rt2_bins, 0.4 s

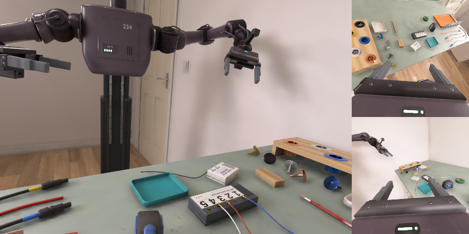R 491 -158 263, 23 97 -12, 97 -24 -7, 96. L 405 428 281, 60 -33 -73, -30 -94 18, 106. Camera 1039 -36 263, -93 32 -21, 31 95 8

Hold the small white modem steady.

0 141 192 96 99 146 99 76 160 109 91 134 123 97 26
